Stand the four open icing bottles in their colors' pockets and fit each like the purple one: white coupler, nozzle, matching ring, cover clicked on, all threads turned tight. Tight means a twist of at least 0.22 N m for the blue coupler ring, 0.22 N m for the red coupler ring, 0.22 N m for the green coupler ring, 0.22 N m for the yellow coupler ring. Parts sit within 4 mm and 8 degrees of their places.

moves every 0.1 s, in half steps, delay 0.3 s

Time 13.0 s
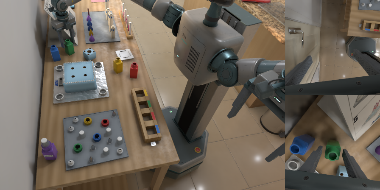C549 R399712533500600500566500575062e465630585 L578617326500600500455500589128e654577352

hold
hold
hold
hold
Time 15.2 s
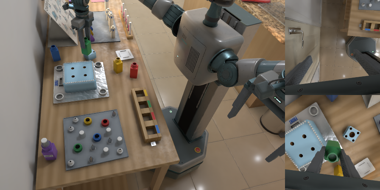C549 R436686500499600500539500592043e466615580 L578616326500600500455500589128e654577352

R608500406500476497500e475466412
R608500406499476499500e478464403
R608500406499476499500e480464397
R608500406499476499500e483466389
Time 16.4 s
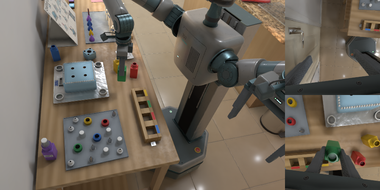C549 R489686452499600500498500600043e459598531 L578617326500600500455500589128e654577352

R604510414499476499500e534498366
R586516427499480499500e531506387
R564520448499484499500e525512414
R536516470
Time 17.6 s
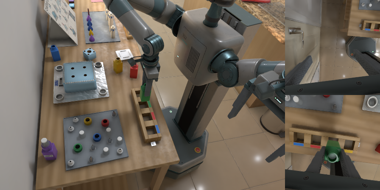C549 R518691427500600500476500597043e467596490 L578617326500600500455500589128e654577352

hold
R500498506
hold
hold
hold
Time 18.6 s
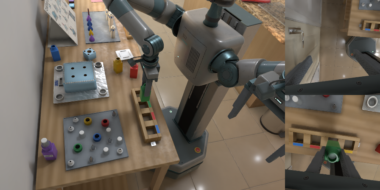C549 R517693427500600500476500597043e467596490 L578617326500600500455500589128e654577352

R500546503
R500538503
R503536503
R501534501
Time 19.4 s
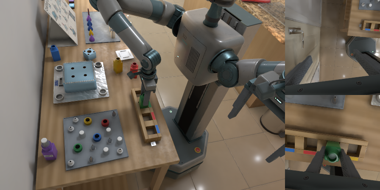C549 R517711427500600500476500597043e464607483 L578617326500600500455500589128e654577352

hold
R501498501500500500513
hold
hold
hold
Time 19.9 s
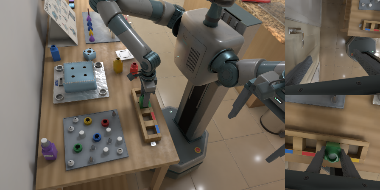C549 R517712427500600500476500597043e464608483 L578617326500600500455500589128e654577352

hold
R500494503
R500472503
R499442504499502501500
R491412510497506500500e507444542
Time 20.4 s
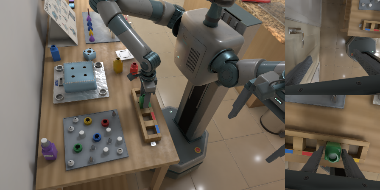C549 R517712427500600500476500597056e464608482 L578617326500600500455500589128e654577352

R480398519497514500505
R448414539496522499500
R419446558496526499503
R397476573496530499500e463500632
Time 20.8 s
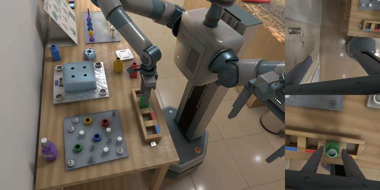C549 R516702428500600499478501598056e465603486 L578617326500600500455500589128e654577352

R387492578497530500503e464510633
R387496578497530500500e473514633
R389498579497530500504e478522630
R389498579496532502500e485524631
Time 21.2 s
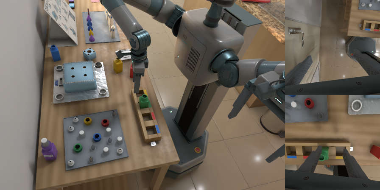C549 R503693437500600497493503600068e461598504 L578617326500600500455500589128e654577352

R386498580496532502503e492526626
R386500580496532502500e498526620
R386500580496530502503e503528615
R386498580497530503500
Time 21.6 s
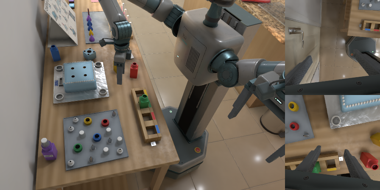C549 R484693450500600494511506599075e457601528 L578617326500600500455500589128e654577352

R387498578497530503503
R387498578497532503500
R386498580496532504503e516528586
R386498580496532504500e519524577
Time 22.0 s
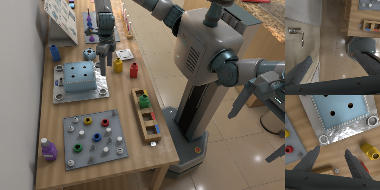C549 R462693464498600492531508595081e458607553 L578617326500600500455500589128e654577352

R386498580496530504500e518524569
R386498580497530503500e517526559
R386500580497530503500e513526550
R386500580497532503500e512524541
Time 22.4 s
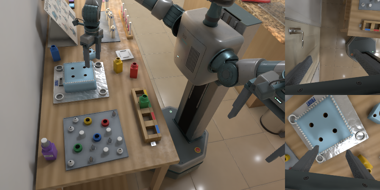C549 R445693476495599490546511588084e460611564 L578617326500600500455500589128e654577352

R384498578496532504500e510520534
R386498580497532506500e508518527
R386498580497530506500e505516518
R387498578497530506500
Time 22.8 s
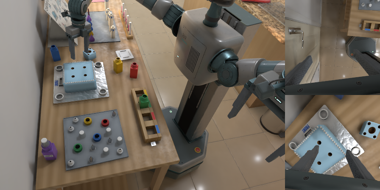C549 R425693489493599489561513578084e462615574 L578617326500600500455500589128e654577352

R384498578497530506500
R386498580497532506500
R388498577497530506500
R405496565499526504500
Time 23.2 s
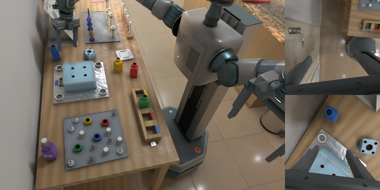C549 R403693504488599489575516564084e464619578 L578617326500600500455500589128e654577352

R427496550499520504500e488502481
R457498529
R482498513500506503500
hold
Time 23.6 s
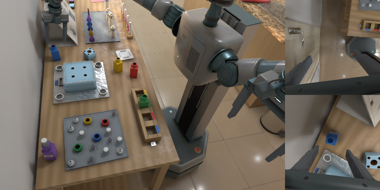C549 R387693515485598490583518552084e463621577 L578616326500600500455500589128e654577352

hold
hold
hold
hold
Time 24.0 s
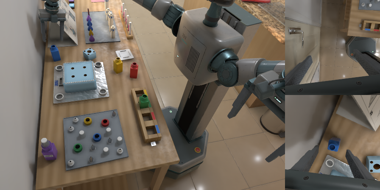C549 R383693517484598490585519549084e462621576 L578617326500600500455500589128e654577352

hold
R503496497
hold
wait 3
R499522499504502496487
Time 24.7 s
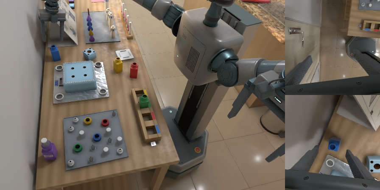C549 R383693517483598490585519549084e462621576 L578617326500600500455500589128e654577352

R497546497507504490500
R497576497507506487500
R499590499505504488500
R501584501504502493500
R503570503
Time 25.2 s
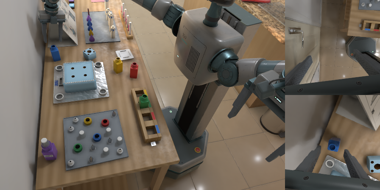C549 R383696517486599492586516549071e460622573 L578616326500600500455500589128e654577352

R506550503
R504538501
R503522500
R501510501
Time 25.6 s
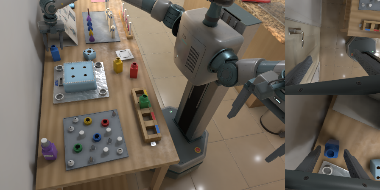C549 R382710516491599495588510547071e457628569 L578617326500600500455500589128e654577352

hold
R501500501500500500469
hold
hold
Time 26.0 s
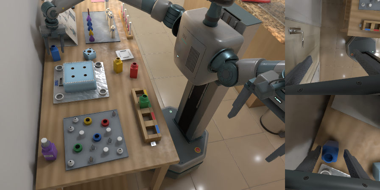C549 R383715516491599495587510547071e456630569 L578617326500600500455500589128e654577352

hold
hold
hold
R500472500499500501493e503486500
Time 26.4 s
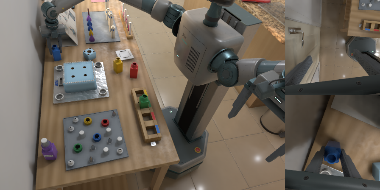C549 R383715516491600495588510547044e456630569 L578616326500600500455500589128e654577352

R500442500499500501504e506470500
R500402500499502501500
R508378497
R530380476500504500500
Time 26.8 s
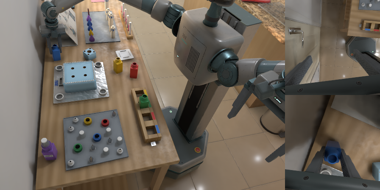C549 R383714516491599495587510547043e456630568 L578617326500600500455500589128e654577352

R556402454501504499500
R581438433503504497500
R594466418503504497500e507466490
R604486411501504499500e504468484
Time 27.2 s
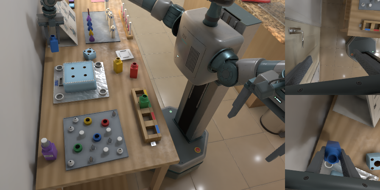C549 R385695514491599495588511546043e458622570 L578616326500600500455500589128e655577352

R607494408500504497500e501470479
R608496409500506497500e498474473
R608498409e494476465
R608498409500506497500e493476458
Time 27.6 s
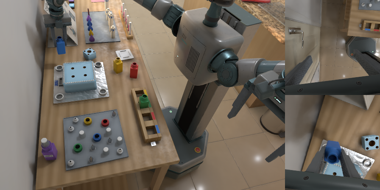C549 R400690501491600497589509544043e460616569 L578617326500600500455500589128e654577352

R607498408e491474448
R608498409500506497500e489474441
R607498411500504497500e490472434
R607498411498504496500e492472430
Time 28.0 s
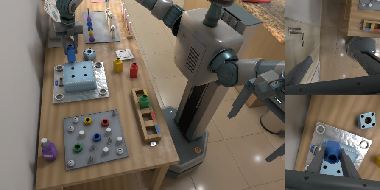C549 R418690485492600498591508541043e460611564 L578617326500600500455500589128e654577352

R605498409498504496500
R607496411500506497500
R607496408500506497500
R607498411e499472401
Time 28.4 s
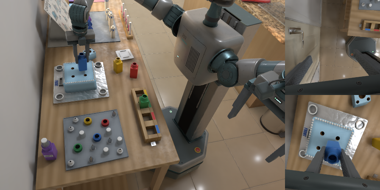C549 R438690467494600498592507538043e458605551 L578617326500600500455500589128e654577352

R607498411500504497500e503472397
R607498411500504497500e508472394
R607498411500506497500e513476389
R607498411500506497500e517480388
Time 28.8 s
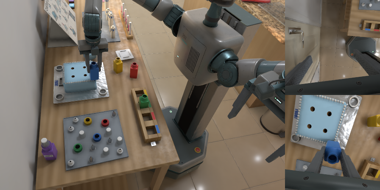C549 R454690454494600499593506536043e458601539 L578617326500600500455500589128e654577352

R605498412e521482386
R605498412500504497500e527484386
R605498412500504497500e531486384
R605498409500506497500e536490384
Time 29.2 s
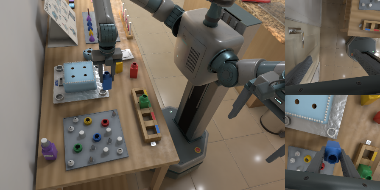C549 R472690438496600499594504533043e460596520 L578617326500600500455500589128e654577352

R605498409e542492384
R607500411500506497500e548496386
R605500412e552498388
R605500412498506496500e558502390
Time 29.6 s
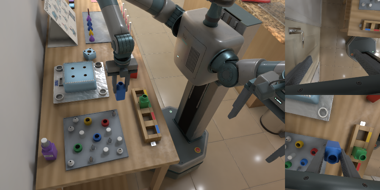C549 R489690422497600500595503530043e465593500 L578617326500600500455500589128e654577352

R605500412
R607502411497506497500
R603504412499504499500
R589506427499504499500
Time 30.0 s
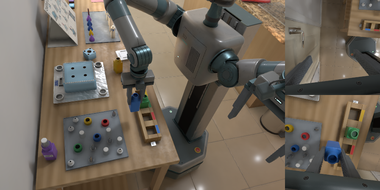C549 R509690405499600501596501527043e476592476 L578617326500600500455500589128e654577352

R567508445
R538506470499502499500
R518502489
R506498500
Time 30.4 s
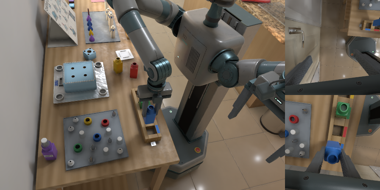C549 R523691392499600501597501525043e485594464 L578617326500600500455500589128e654577352

hold
hold
hold
hold
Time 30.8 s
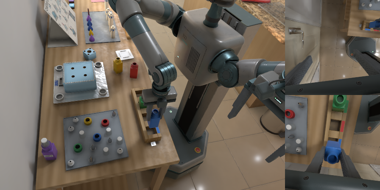C549 R527692389500600500597500524043e488595459 L578617326500600500455500589128e654577352

hold
R500498506
hold
R499498504
R499496504
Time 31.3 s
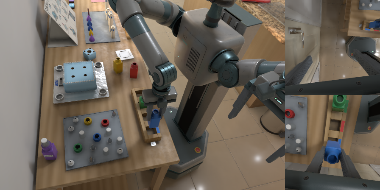C549 R527692389500600500597500524043e488595459 L578617326500600500455500589128e654577352

hold
hold
hold
R501520501500500500506
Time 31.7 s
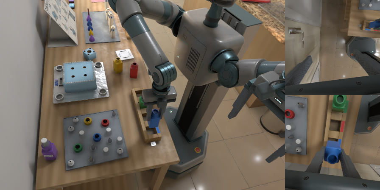C549 R527692389500600500597500524043e488595460 L578617326500600500455500589128e654577352

R503544500
R501562501
R501564501
R500556503
R502546504e502524483
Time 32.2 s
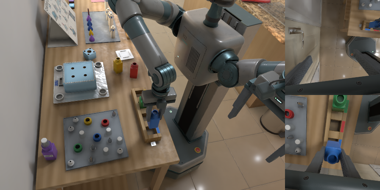C549 R527695389500600500597500524043e488597459 L578617326500600500455500589128e654577352

R502538504e502518486
R502536504
R500534503
R501530501
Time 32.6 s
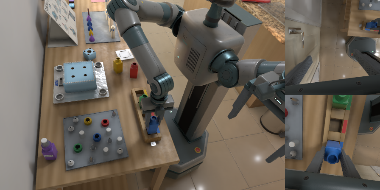C549 R527707389500600500597500524043e487603455 L578617326500600500455500589128e654577352

R500518503
hold
hold
hold
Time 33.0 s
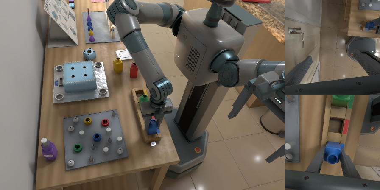C549 R527712389500600501597500524043e487605454 L578617326500600500455500589128e654577352

R501498501500500500513
R501496501
hold
hold
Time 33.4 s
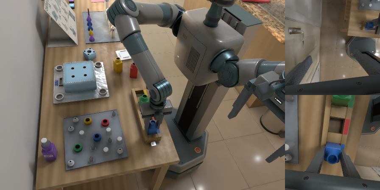C549 R527713389500600500597500524043e487606453 L578617326500600500455500589128e654577352

hold
R500494503
R500472503
R500444503
R498410509500498500500
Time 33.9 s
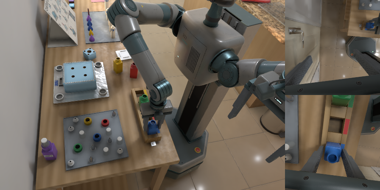C549 R527713389500600501597500524056e487606453 L578617326500600500455500589128e654577352

R494392519500496500503
R481406550500492500500
R465436585500490500503e461452581
R454470612500488500500e447462596
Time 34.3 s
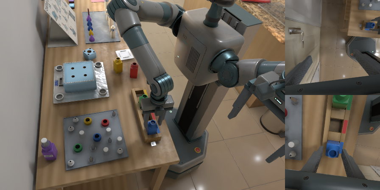C549 R526701390500600500597500525059e487599458 L578617326500600500455500589128e654577352

R447486622500488500500
R446496627500488500500
R447498625500488500504
R448500627501488499500
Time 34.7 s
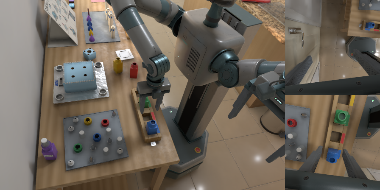C549 R521693403500600500595500530062e482593469 L578617326500600500455500589128e654577352

R448498627503488500500e451496615
R447498628503488500500e457496621
R447498628501488501505e463500626
R446500627501488501500e466506632
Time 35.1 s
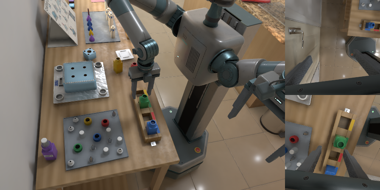C549 R511693424500600499593500537066e471590488 L578617326500600500455500589128e654577352

R446500627501488501500e470514636
R447498625503488500500e475516643
R448498627501488499500e483526645
R448498627501488499500e492528653
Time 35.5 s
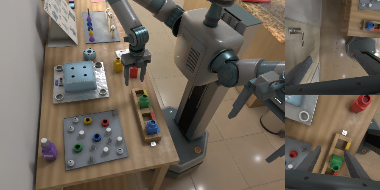C549 R502693445500600499590501544071e464590510 L578617326500600500455500589128e654577352

R446500627501488501500e499534657
R446500627501488501500e509540658
R447500625501488501500e519546659
R447498625501490501500e530552659
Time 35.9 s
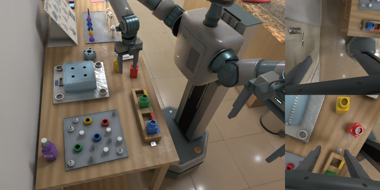C549 R493693466500600499587500550071e461594536 L578617326500600500455500589128e654577352

R450498622501490501500e539556653
R458498605501490501500e539552626
R468500582503492500500e532544592
R479500549e520526552
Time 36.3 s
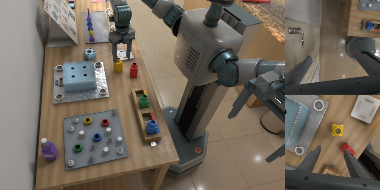C549 R484693487500600499583501556071e464601564 L578617326500600500455500589128e654577352

hold
hold
hold
hold
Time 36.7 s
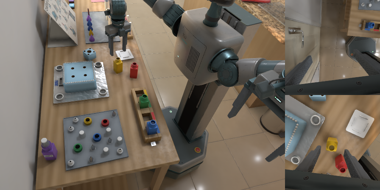C549 R478693500500600500581500559071e470609583 L578616326500600500455500589128e654577352

hold
R504518496499500501491
R507542490500498500500
R507568490500498500500
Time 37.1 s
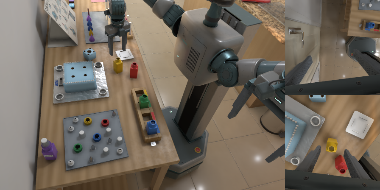C549 R478693500500600500581500559071e470610583 L578617326500600500455500589128e654577352

R503582494e472532474
R501576499e477536484
R501564501e480540489
R503548503e483546498
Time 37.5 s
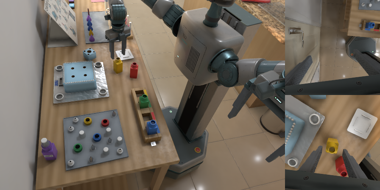C549 R479702499500600501580500560062e466613579 L578617326500600500455500589128e654577352

R503536503e487542499
R501522501
hold
hold
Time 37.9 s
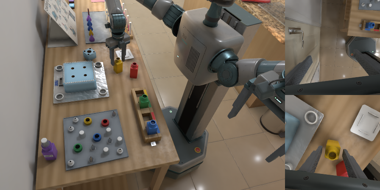C549 R479711499500600501580500560062e464618578 L578617326500600500455500589128e654577352

R501498501500500500477
hold
hold
hold
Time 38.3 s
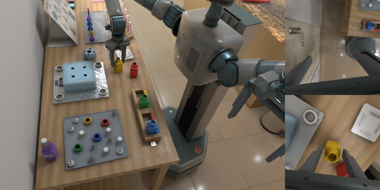C549 R479714499500600500580500560062e463622578 L578617326500600500455500589128e654577352

hold
R501500501499500501496
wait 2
R501500501500500500500
hold
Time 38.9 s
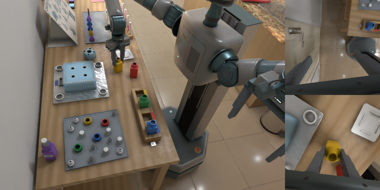C549 R479713499500600500580500560043e463622578 L578617326500600500455500589128e654577352

hold
R501470501500500500504
R503440500500498500500
R504408493500494500500
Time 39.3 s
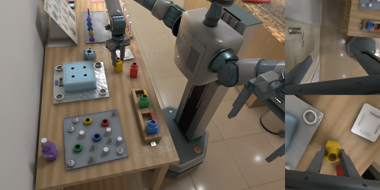C549 R479713499500600500580500560043e463622578 L578617326500600500455500589128e654577352

R508394486500486500500e517442496
R517394475500472500500e512436481
R528406463500462500500e504436463
R540426447500454500500e492440438
